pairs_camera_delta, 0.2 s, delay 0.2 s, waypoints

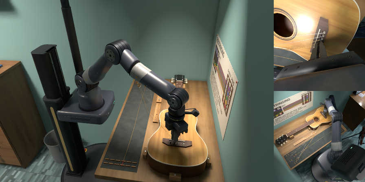R 172 217 946, 4 84 54, 42 48 -77, 5. Base. Camera 816, -4 -84 -54

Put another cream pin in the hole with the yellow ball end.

position x=+0 y=+4 z=+3 rotation rx=+0.1 ry=+0.7 rz=+0.0 grip=-5 | base forward=+0 left=+0 turn_left=+0.0
